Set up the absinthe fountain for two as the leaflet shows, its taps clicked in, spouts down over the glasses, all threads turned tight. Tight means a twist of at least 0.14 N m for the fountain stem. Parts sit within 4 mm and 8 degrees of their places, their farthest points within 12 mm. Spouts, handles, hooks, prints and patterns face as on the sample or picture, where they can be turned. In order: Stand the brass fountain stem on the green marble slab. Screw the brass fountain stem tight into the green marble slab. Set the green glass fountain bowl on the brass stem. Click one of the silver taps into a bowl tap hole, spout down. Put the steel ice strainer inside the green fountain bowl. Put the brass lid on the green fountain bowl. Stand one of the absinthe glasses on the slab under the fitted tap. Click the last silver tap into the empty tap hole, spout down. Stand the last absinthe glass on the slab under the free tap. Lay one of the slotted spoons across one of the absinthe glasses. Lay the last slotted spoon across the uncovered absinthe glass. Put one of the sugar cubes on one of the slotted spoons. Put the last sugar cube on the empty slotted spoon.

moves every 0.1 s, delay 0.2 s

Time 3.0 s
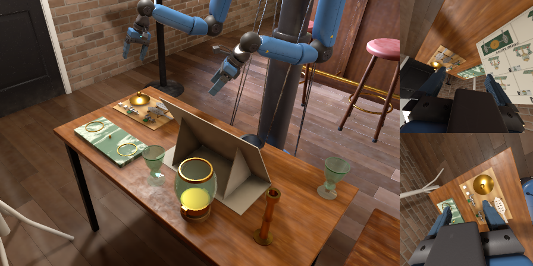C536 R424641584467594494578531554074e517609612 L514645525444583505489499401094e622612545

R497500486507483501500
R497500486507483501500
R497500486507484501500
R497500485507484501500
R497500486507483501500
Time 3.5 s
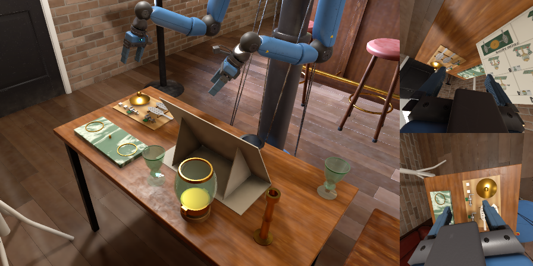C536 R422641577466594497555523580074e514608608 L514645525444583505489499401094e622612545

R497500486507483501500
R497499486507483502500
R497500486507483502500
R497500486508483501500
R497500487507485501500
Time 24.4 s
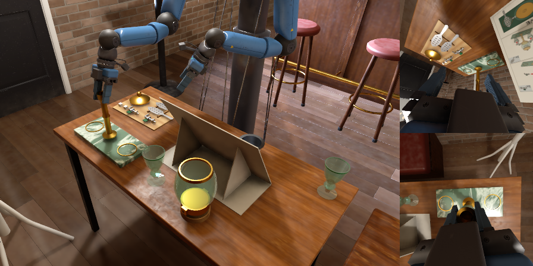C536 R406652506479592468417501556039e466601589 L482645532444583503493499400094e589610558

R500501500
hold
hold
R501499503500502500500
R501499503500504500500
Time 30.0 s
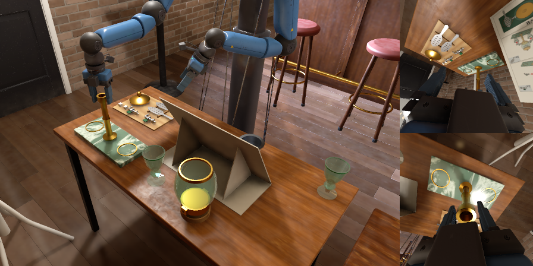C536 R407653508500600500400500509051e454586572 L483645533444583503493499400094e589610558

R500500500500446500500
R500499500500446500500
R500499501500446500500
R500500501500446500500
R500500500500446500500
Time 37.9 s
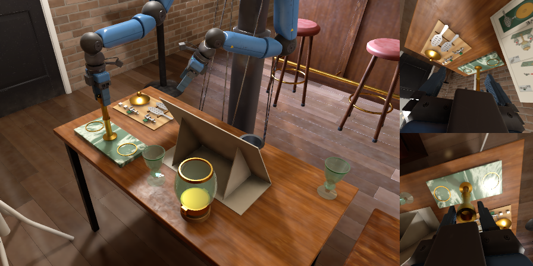C536 R407654508500600500423500564052e454586572 L483645532444583503493499400094e589610558

R500500500500446500500
R500500500500446500500
R500499500500447500500
R500499500500447500500
R500500500500446500500
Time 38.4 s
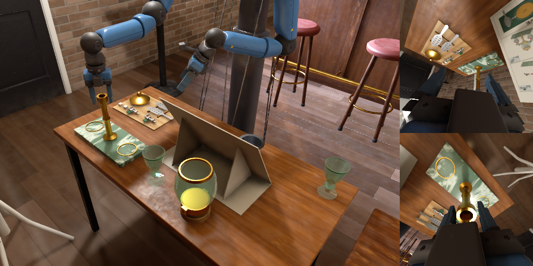C536 R407653508500600500406500467052e454586573 L483645533444583503493499400094e589610558

R500500500500446500500
R500500500500446500500
R500499500500446500500
R500499500500446500500
R500500500500447500500
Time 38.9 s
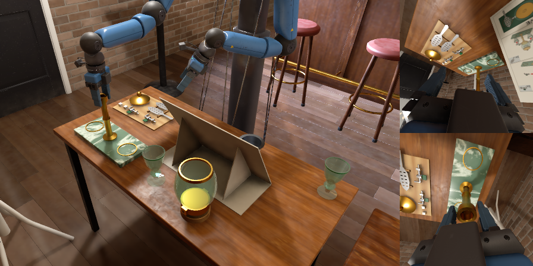C536 R407653508500600500479500402052e454586572 L483645533444583503493499400094e589610558

R500500501500453500500
R500500500500462500500
R501500500500478500500
hold
R500500501500499500500
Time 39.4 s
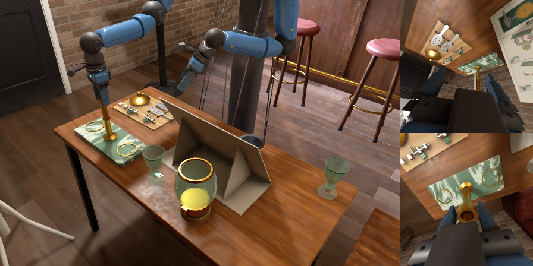C536 R407653508500600500564500423052e454586572 L483645533444583503493499400094e589610558

R500499500500500500478
R500499500
hold
hold
hold
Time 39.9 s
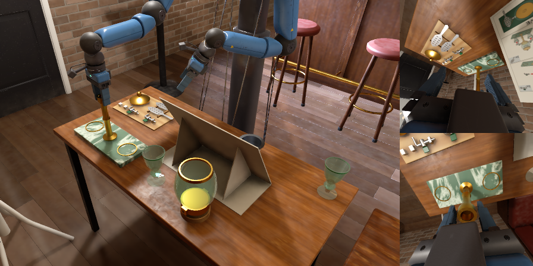C536 R407653508500600500570500428044e454586572 L483645533444583503493499400094e589610558

hold
R500500501500503500500
R500500501500516500500
R500500501500531500500
R500500501500543500500
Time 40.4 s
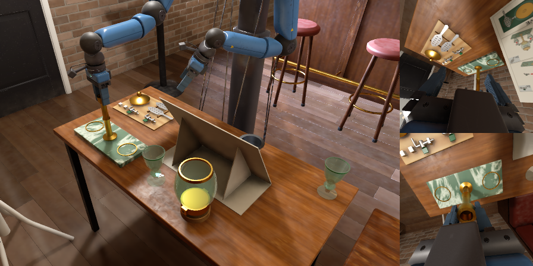C536 R407653508500600500566500425040e454586572 L483645532444583503493499400094e589610558

R499500501500551500500
R499500501500554500500
R500500501500554500500
R500500501500554500500
R499500501500554500500
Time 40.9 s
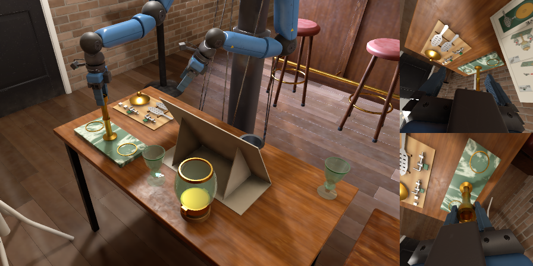C536 R407653508500600500483500401040e454586572 L483645532444583503493499400094e589610558

R499500501500554500500
R500500501500554500500
R499500501500554500500
R499500501500554500500
R500500501501554500500
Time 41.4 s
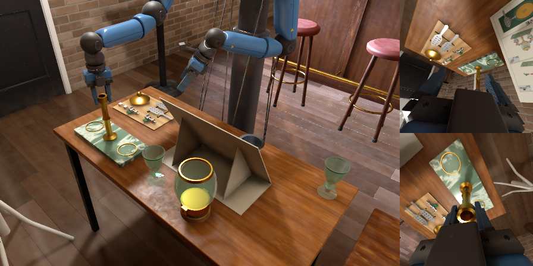C536 R407653508500600500407500464040e454586573 L483645532444583503493499400094e589610558

R500500501501554500500
R499500501500554500500
R499499501500554500500
R499499501500554500500
R500499501500554500500
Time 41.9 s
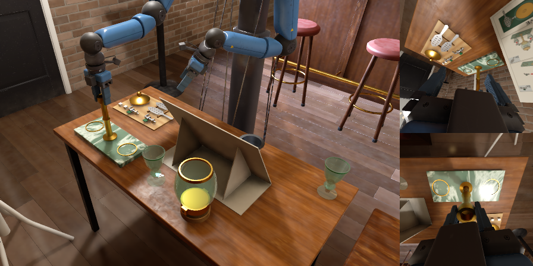C536 R407653508500600500421500561040e454586572 L483645532444583503493499400094e589610558

R500499501500554500500
R499499501500554500500
R499499501500554500500
R500499501500554500500
R500499501500554500500
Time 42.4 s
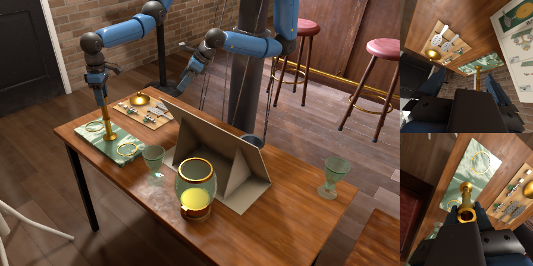C536 R407654508500600500512500599040e454586572 L483645532444583503493499400094e589610558

R499499501500554500500
R499499501500554500500
R500499501500554500500
R500499501500554500500
R499499501500553500500
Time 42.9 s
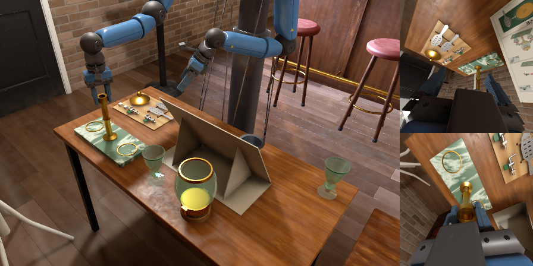C536 R407654508500600500591500541040e454586572 L483645532444583503493499400094e589610558

R500499501500547500500
R500499501500538500500
R499499501500522500500
R500499501500508500500
hold
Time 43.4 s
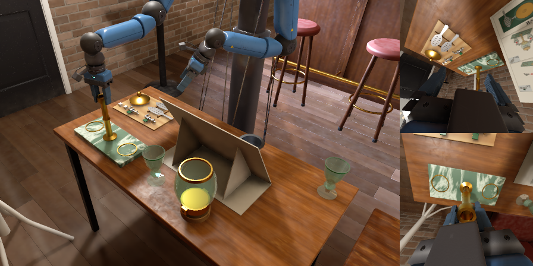C536 R407654508500600500591500459040e454586573 L483645532444583503493499400094e589610558

hold
R500499501500499500511
hold
hold
hold
R500499500500497500500
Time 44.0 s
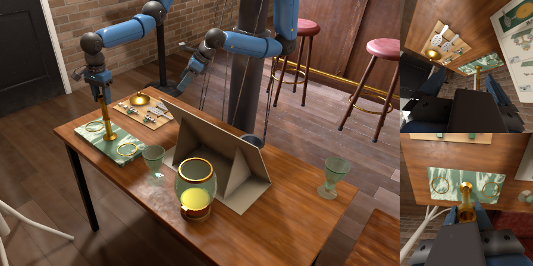C536 R407654508500600500590500456048e454586573 L483645532444583503493499400094e589610558

R500499500500484500500
R500499499500469500500
R500500500500457500500
R500500500500449500500
R500500500500446500500
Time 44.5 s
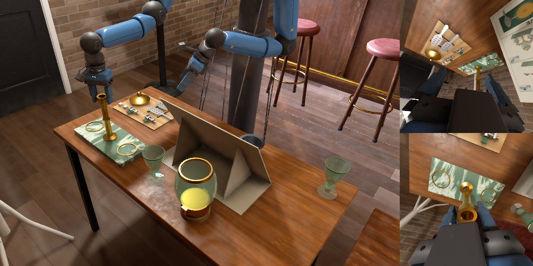C536 R407653508500600500599500488051e454586573 L483645533444583503493499400094e589610558

R500499500500446500500
R500499500500446500500
R500500500500446500500
R500500500500446500500
R500500500500446500500
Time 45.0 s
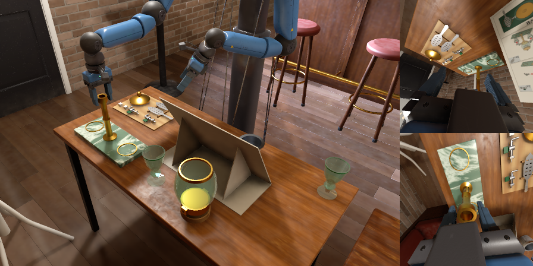C536 R407653508500600500562500578051e454586572 L483645533444583503493499400094e589610558

R500500501500446500500
R500499501500446500500
R500499500500447500500
R500500500500446500500
R500500500500446500500
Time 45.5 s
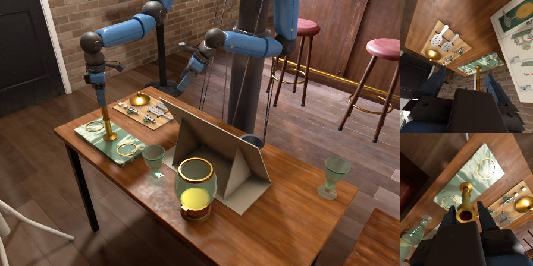C536 R407653508500600500465500594051e454586573 L483645533444583503493499400094e589610558

R500500500500446500500
R500499500500446500500
R500499500500447500500
R500500500500446500500
R501500500500446500500
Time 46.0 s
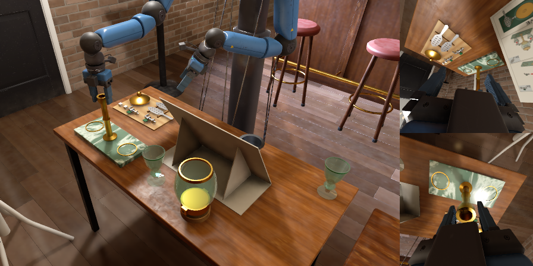C536 R407653508500600500402500518051e454586572 L483645533444583503493499400094e589610558

R501500500500446501500
R500500500500446501500
R500499500500446500500
R500499500500446500500
R500500500500446500500
